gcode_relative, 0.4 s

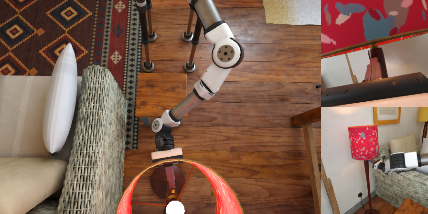R 970 -4 867, 95 17 26, 18 -98 -2, 0. Camera 899 -34 1656, -25 -2 -97, -2 100 -1

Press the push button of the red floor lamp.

G91 G1 X-17.5 Y-2.1 Z-2.0 A0.0 B0.0 C0.0 S40.0
